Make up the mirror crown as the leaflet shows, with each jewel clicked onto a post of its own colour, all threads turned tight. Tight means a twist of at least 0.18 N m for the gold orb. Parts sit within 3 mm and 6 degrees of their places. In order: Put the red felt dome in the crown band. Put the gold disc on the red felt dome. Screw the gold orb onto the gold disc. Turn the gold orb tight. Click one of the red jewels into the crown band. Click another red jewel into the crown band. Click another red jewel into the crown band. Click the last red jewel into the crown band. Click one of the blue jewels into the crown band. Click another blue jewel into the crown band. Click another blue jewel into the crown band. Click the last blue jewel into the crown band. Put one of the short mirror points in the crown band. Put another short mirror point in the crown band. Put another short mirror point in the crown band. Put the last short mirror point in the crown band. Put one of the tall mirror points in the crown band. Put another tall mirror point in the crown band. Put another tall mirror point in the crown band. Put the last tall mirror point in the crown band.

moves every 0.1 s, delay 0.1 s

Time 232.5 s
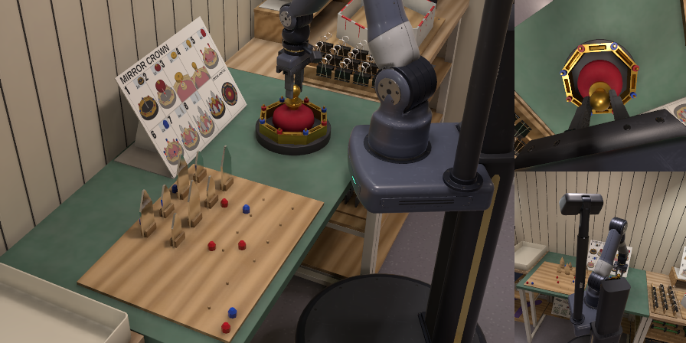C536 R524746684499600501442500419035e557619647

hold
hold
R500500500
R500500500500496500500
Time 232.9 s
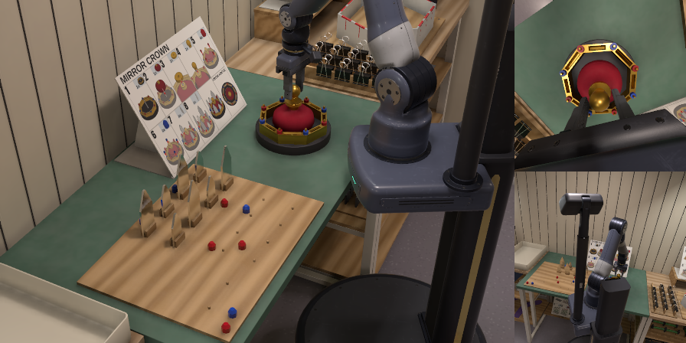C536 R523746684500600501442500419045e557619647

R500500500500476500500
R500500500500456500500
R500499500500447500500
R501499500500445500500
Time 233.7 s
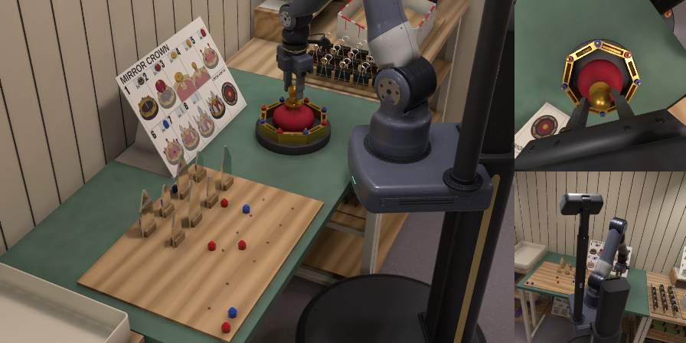C536 R523746684500600501561501421045e557619647

R501500499500445500500
R501499499500445500500
R500499500500446500500
R500500500500446500500
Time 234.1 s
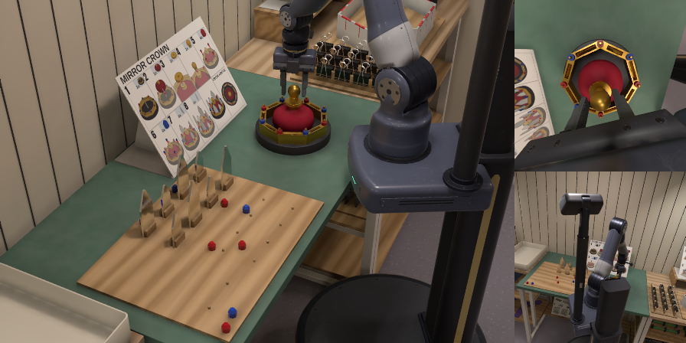C536 R523746684499600501600501503045e557619647

R500500500500445499500
R500500500500445499500
R500500500499446500500
R501500500499445500500
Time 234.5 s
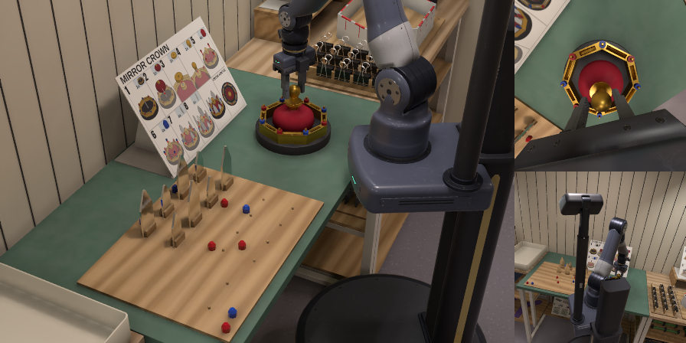C536 R523746684500600501572500569045e557619647

R501499500500445500500
R500499500500445500500
R500500500500445500500
R500500500500446500500
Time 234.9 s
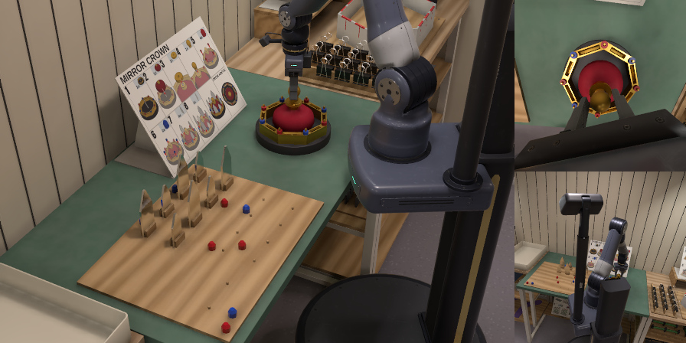C536 R523746684500600500496500600045e557619647

R500500499500446500500
R500500499500445501500
R501500500500445501500
R501499500500446500500
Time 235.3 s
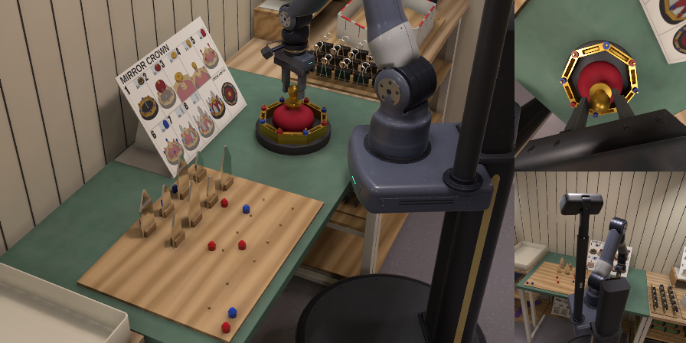C536 R523746684499600501424499565045e557619647

R500499500500445500500
R500500500500445500500
R501500500500446500500
R500500500500449500500
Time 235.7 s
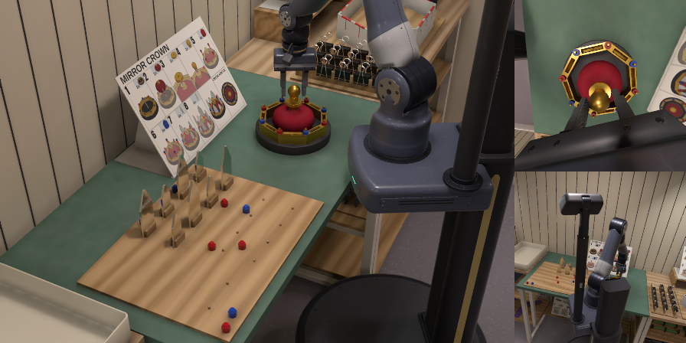C536 R523746684500600500401500488045e557619647

R500499500500468500500
R500499500500489500500
hold
R500500499500500500496
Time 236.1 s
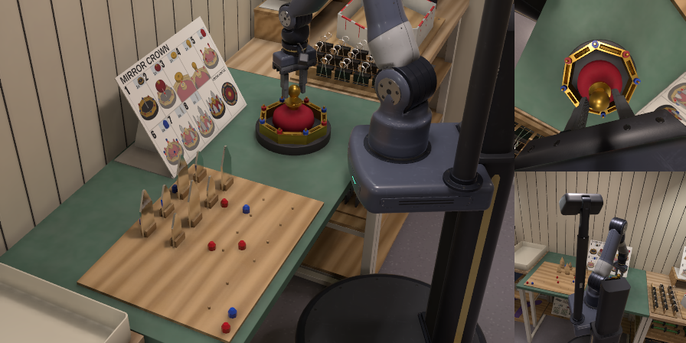C536 R523746684500600500413500450045e557619647

hold
hold
R501500500500500500496
hold
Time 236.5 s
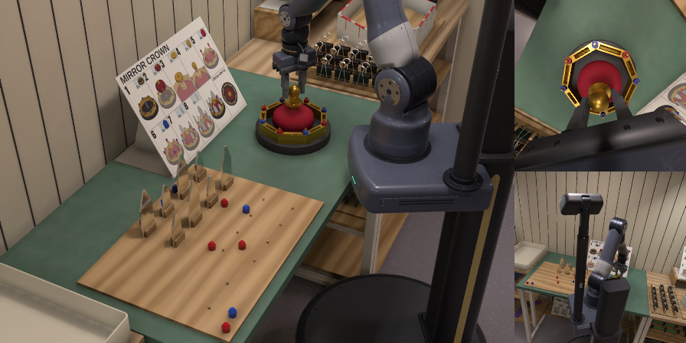C536 R523746684500600500413500450038e557619647

R500500500500500500496
hold
R499500499500500500496
hold
R499500499500500500496
R499500500500504500500
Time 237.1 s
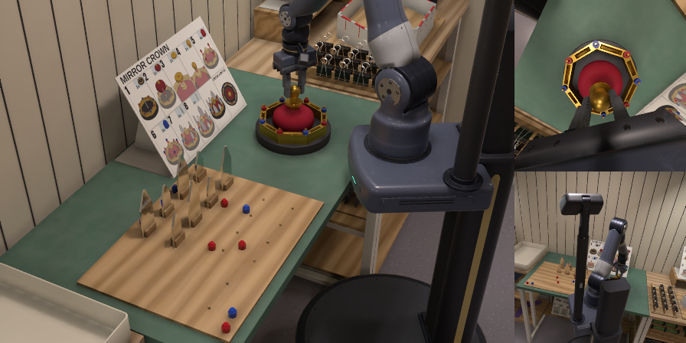C536 R524746684500600500413500450035e557619647

R499500500500524500500
R499500500500544500500
R499500499500554500500
R499500499500555500500
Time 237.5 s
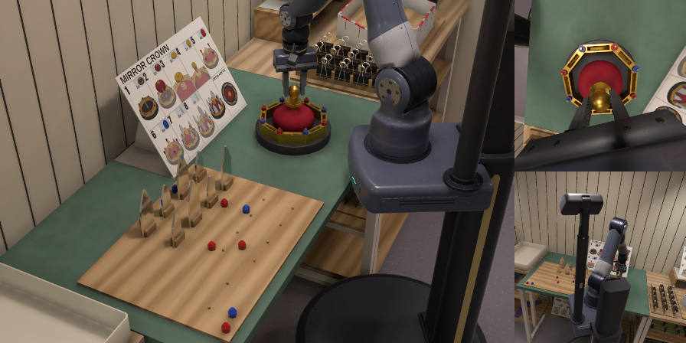C536 R524746684500600500400500493035e557619647

R499500499500555500500
R499500499500556500500
R499500499500555500500
R499500499500555500500
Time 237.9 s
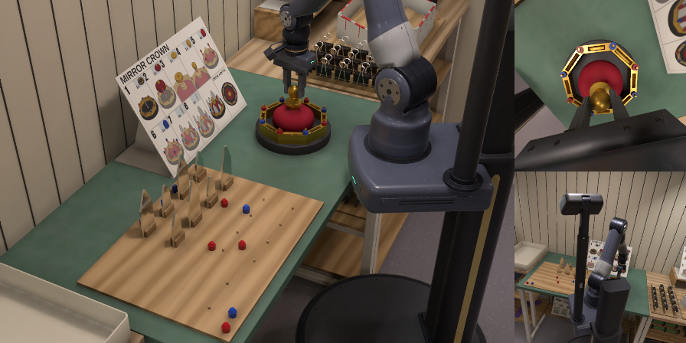C536 R524746684500600500435500576035e557619647

R499500500500556500500
R499500500500556500500
R499500500500555500500
R499500500500555500500
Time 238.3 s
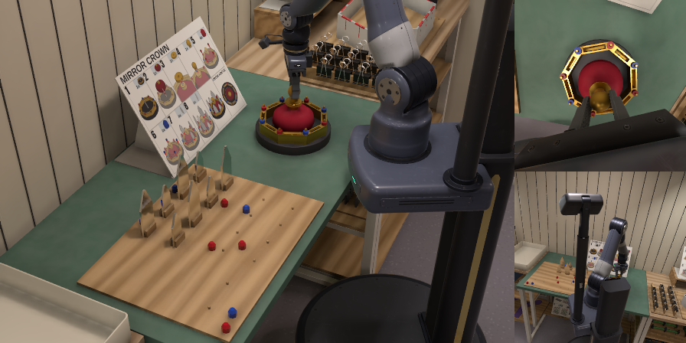C536 R524746684500600500502500600035e557619647

R499500500500556500500
R499500500500555500500
R499500500500555500500
R499500500500556500500
